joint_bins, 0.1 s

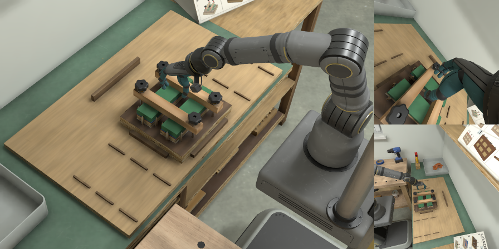R joints -86 19 -70 117 18 21 3, 479 156 203, 0 -1 -100, 100 9 0, 48, tips 13 9 104, 18 70 105, 3 70 105. Torso joints 544. Base. Camera -111 1003 1326, 34 -53 -78, -80 -60 6

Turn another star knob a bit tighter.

157 130 153 119 145 130 95 152 128 128 128 128 128 128 128 128 128 128 128 128 128
